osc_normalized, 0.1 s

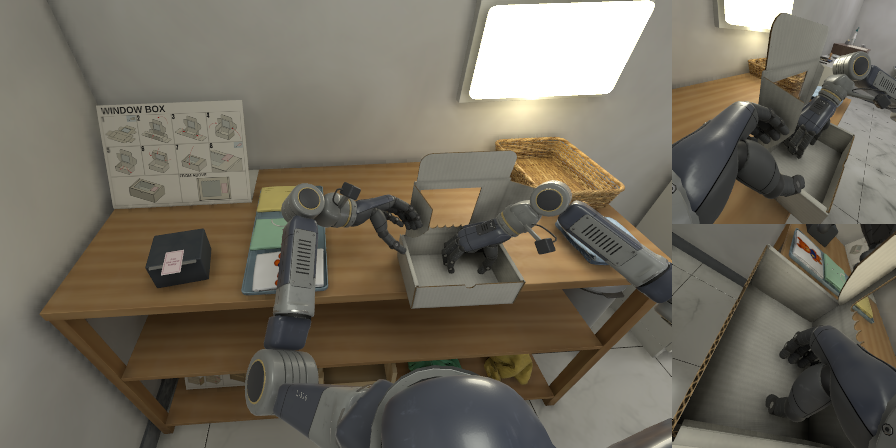R 525 -35 797, 1 0 -100, 20 98 0, 53, tips 15 15 124, 21 83 125, 4 83 125, -13 85 122, -28 87 109. L 519 123 922, -36 -69 -63, -79 58 -18, 58, tips 15 -9 124, 22 -81 125, 3 -83 125, -13 -85 122, -28 -87 109. Base. Camera 11 299 1400, 76 -3 -65, -6 -100 -2

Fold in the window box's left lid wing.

[0.000, 0.000, 0.000, 0.000, 0.000, 0.000, -0.22, 0.000, 0.000, 0.000, 0.000, 0.000, 0.000, 0.000, 0.000, 0.000, 0.000, 0.000, 0.000, 0.000, 0.000, 0.000, 0.033, -0.051, 0.006, 0.000, 0.000, 0.000, -0.25, 0.000, 0.000, 0.000, -0.009, -0.010, 0.000, 0.000, 0.000, 0.000, 0.000, 0.000, 0.000, 0.000, 0.000, 0.000, 0.000, 0.000, 0.000]
